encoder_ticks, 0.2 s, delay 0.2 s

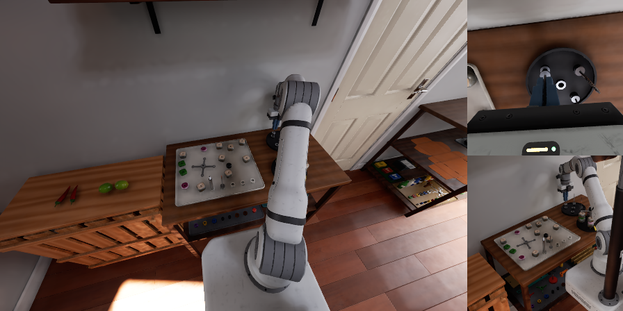R joints 24 48 68 0 64 -24, 674 -267 951, -1 0 -100, 0 -100 0, 3. Torso joints 497. Base. Camera 1 133 1527, 65 -14 -74, -22 -98 0
2315,2596,2825,2047,2775,1778,3,497,0,0,2048

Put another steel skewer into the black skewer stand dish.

2315,2603,2830,2047,2763,1779,0,497,0,0,2048
